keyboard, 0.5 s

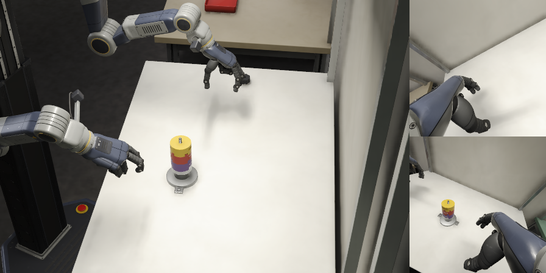R -230 1157 1191, 4 95 32, 99 0 -13, 84, tips 15 -2 124, 24 96 125, 7 96 126, -10 40 66, -21 40 59. L 33 1233 1605, -7 99 -14, -100 -7 1, 71, tips 15 -4 124, 24 -89 126, 6 -89 125, -10 -40 66, -21 -39 59. Base. Camera 1357, -1 67 74, 100 1 0

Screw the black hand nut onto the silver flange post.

L> d37 f18 w83 i4 q20 l1
